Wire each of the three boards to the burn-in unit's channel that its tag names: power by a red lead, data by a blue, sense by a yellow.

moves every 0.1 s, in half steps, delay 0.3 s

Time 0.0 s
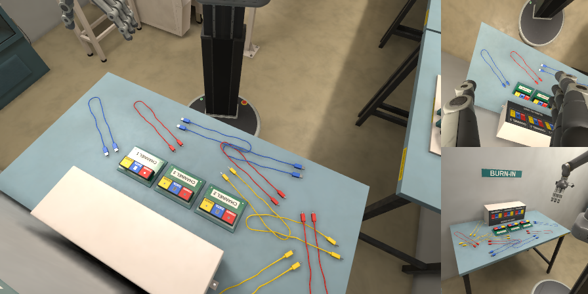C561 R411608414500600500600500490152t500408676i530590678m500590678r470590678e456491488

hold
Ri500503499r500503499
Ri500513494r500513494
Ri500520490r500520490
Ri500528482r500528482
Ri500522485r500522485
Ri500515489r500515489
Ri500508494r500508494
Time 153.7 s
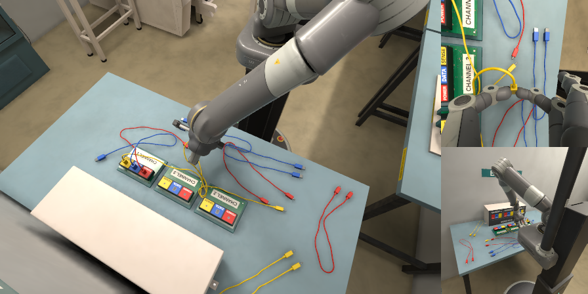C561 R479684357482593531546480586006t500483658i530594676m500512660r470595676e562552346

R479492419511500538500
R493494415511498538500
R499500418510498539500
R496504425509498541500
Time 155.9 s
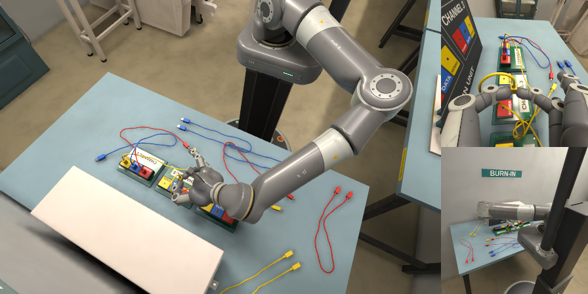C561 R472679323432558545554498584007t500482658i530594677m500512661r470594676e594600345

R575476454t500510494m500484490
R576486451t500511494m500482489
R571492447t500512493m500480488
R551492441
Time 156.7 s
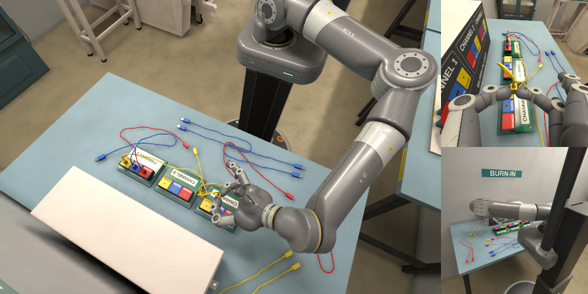C561 R501667300432558545554498584006t500482658i530595676m500512660r470594676e598595348

R412500537t500511494m500483490
R420504542t500512493m500481488
R419508544e479502489
R422518550e479506489
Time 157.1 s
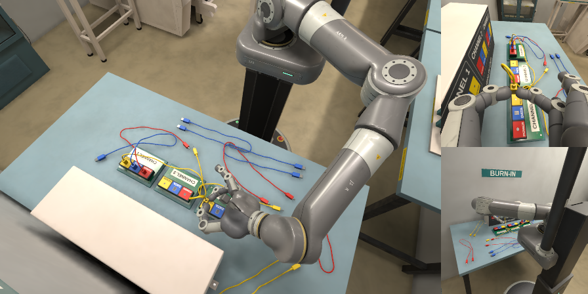C561 R486667303433558546554497584006t500482658i530595676m500512660r470594676e591596344

R431528552e483512492
R450546552
R469558549
R490560541
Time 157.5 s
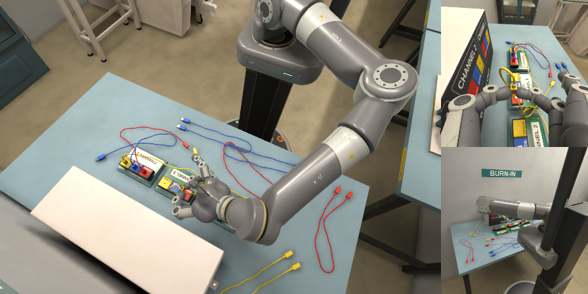C561 R469670313433558546554497584006t500482658i530595676m500512660r470594676e586597342

R503552531
R506540522t500511494i500499501m500483490
R504524514t500508496m500488494r500499501
R501512506t500506497m500491495
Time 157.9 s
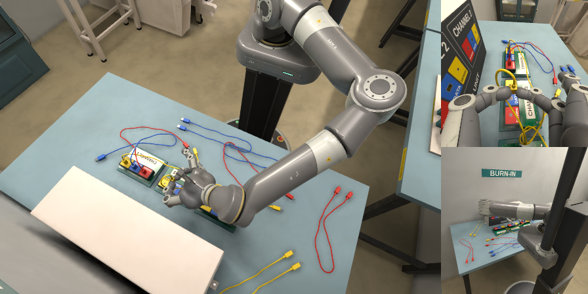C561 R463682323432558545554498584006t500482658i530595676m500512660r470594676e587604342

Rm500490495r500499500
hold
Rr500501499
hold
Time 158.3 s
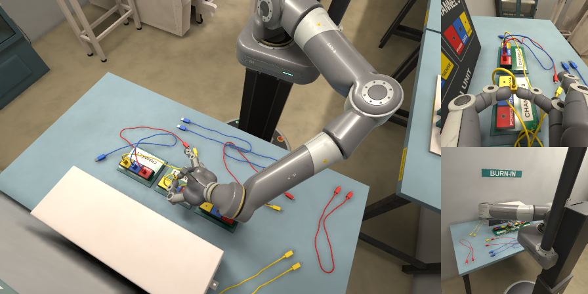C561 R464686326432558545554498584007t500482658i530594677m500512661r470594677e587606342

hold
R488502500t500509495i500502499m500486492r500502499
R474504499t500510495m500484491r500501500
R462504500499502498500i500501499
R459506502
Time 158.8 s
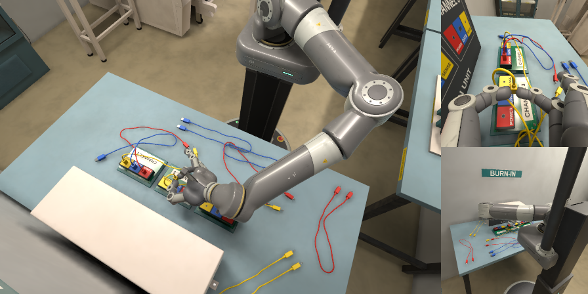C561 R463687326432558545554498584007t500482658i530594677m500512661r470594676e587606342

R463508501499500498500
R469512500499500498500
R481514500
R491516501
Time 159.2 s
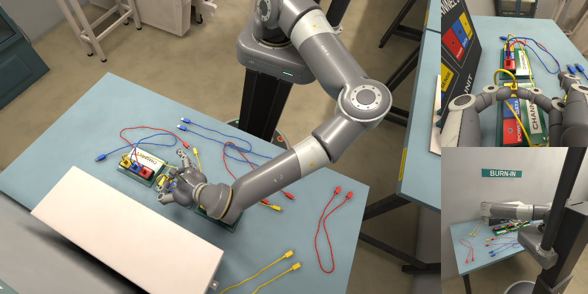C561 R454688326434559546555497583006t500483658i530595676m500512660r470595676e579608339

R498514501
R501512502
R500512500
R500512500
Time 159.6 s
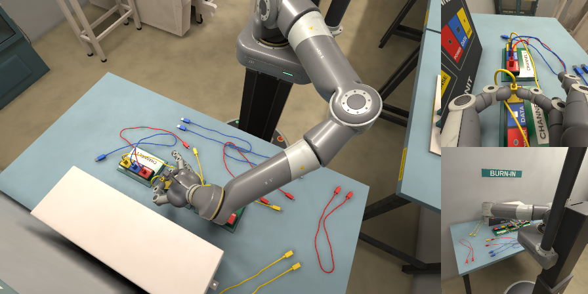C561 R452691326434559546555497583006t500483658i530595676m500512660r470595676e576610338

R500510500
R500506500t500512493m500481488
Rt500514492m500478486
Rt500516491m500475484
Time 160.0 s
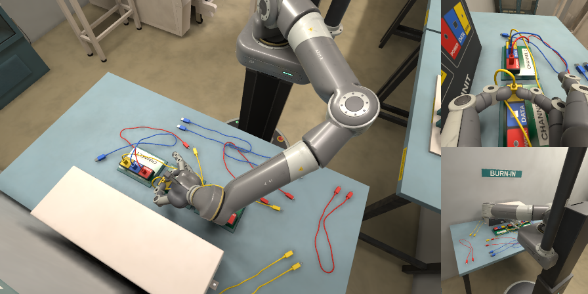C561 R452694326434559546555497583006t500483658i530595676m500512660r470595676e576611338

R500502500t500518489m500471480
R500508500t500520487m500469477
R500514500r500499500
R498516501
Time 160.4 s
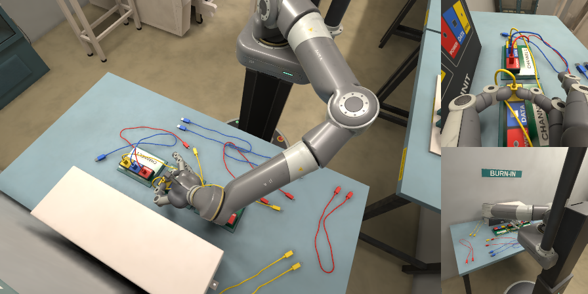C561 R452694326434559545555497584006t500483658i530595676m500512660r470595676e576611338

R498518501
R498518501
R498516501
R498518501
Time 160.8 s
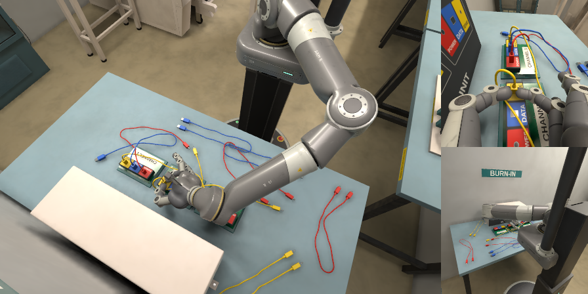C561 R452695326433559546555497584006t500483658i530595676m500512660r470594676e576613338

hold
hold
R498520501
R498522501
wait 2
R500510500
R500500500m500469478r500501500
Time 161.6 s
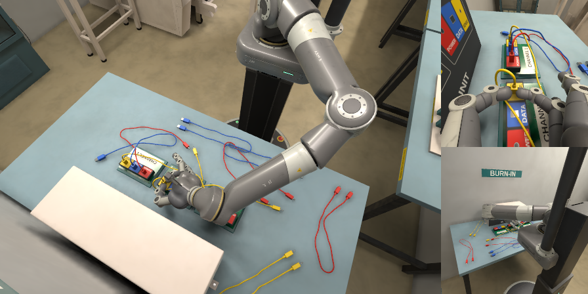C561 R452695326433559545555498584006t500483657i530595676m500512660r470594676e576613338

R500498500t500514491i500508497m500477484r500508496
Rt500504497i500520489m500493495r500517491
Rt500496500i500523487m500506500r500522487
Rt500495500i500518488m500508500r500522486
Rt500495500i500514489m500508500r500515489
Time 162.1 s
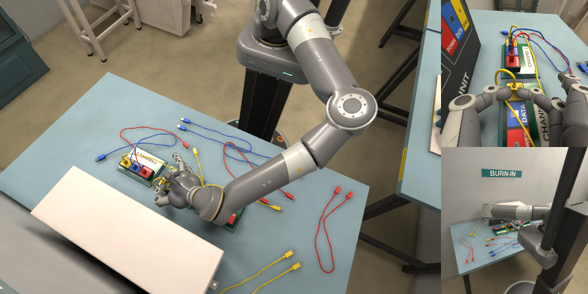C561 R452695326434560545555497584006t500483658i530603673m500512660r470601673e576612338

Rt500496500r500509492
Rt500498500m500501500r500504496
R502498499t500498500m500502500
R514490492m500501500
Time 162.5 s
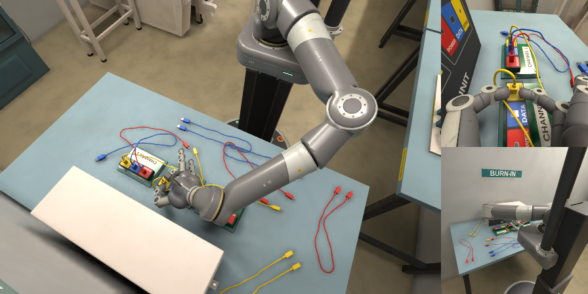C561 R452695326434559545555497583019t500478658i530623659m500520660r470623659e576612338

R528482485499500498500
R540478481490496492500
R543476478482492485500
R548474478475490478500
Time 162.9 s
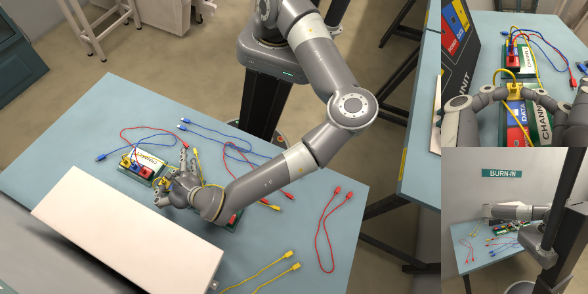C561 R454694325434560545555497584021t500477657i530625657m500521660r470624657e578610339

R548476478470488474500e508376509
R548480478473488474500
R544482480477490477500
R538484482483494484500
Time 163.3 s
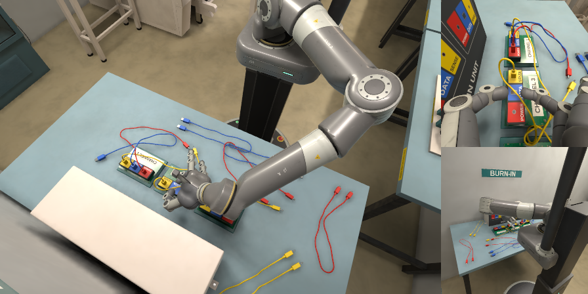C561 R464689319440574531549504587022t500476657i530625657m500522660r470624657e583589341

R529488487489496490500
R516494492
R505498497
hold
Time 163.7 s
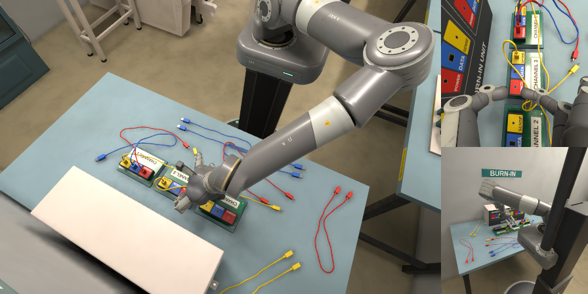C561 R474685315450585514544511589022t500476657i530625657m500522660r470624657e583573344

hold
R498474501t500498500m500502500
R498444501499502498500
R499422510495506496500
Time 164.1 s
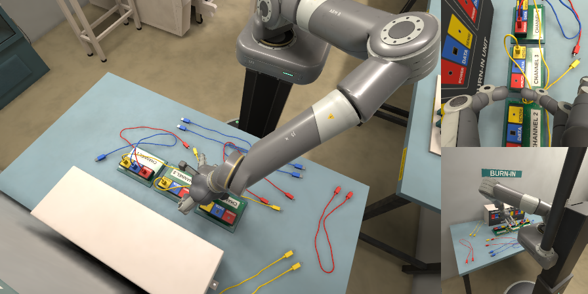C561 R475685314451586513544512589022t500476657i530625657m500522660r470624657e583572344

R497416518489514493500
R494436525478532487500
R493464530468546482500
R492480533465552481500
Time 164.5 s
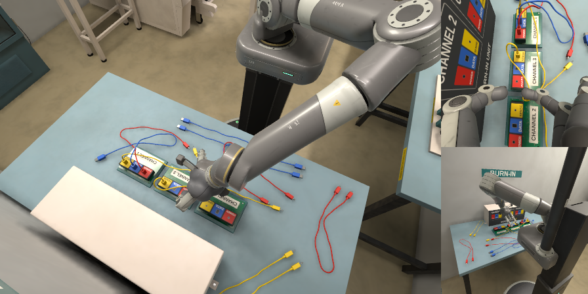C561 R475669316454588511549515586025t500475657i530625657m500523660r470624657e583560349

R494486536468556482500
R493490542472558484500
R493496546475558485500
R492502552479558485500
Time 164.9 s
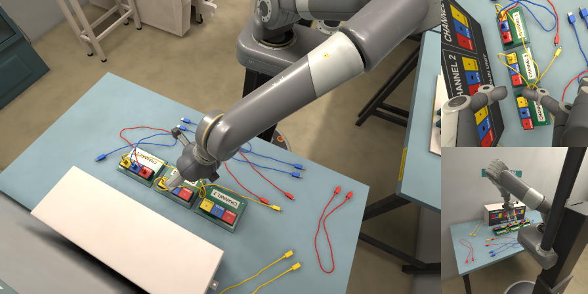C561 R474664322467594504576524560025t500475657i530625657m500523660r470624657e573546353

R491506559482560485500
R492510568486556488500
R492514575491552489500
R491516581494552490500
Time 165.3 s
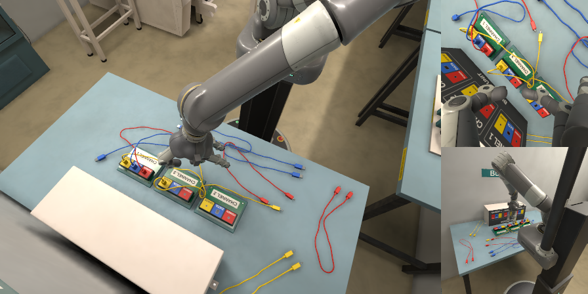C561 R473664333479598498596521515025t500475657i530625657m500523660r470624657e565539356

R491518581495552491500
R491518581495552491500
R491516581496552493500
R491516581496554493500
